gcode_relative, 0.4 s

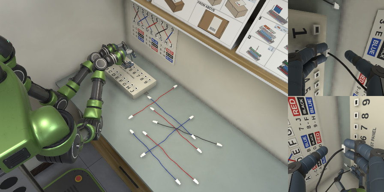R 713 185 198, 78 1 -63, -63 1 -78, 30, tips 0 -24 145, 12 23 146, -12 23 147. L 781 369 99, 79 4 -61, 61 2 80, 32, tips 0 25 145, 12 -24 146, -12 -24 146. Base. Camera 10 -735 1218, 43 49 -76, 76 -65 0

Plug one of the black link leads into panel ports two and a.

T1 M100 (middle) 0.0 -0.3 -1.2
T2 G91 G1 X0.2 Y-0.1 Z-4.0 A0.0 B0.0 C0.0 S31.1
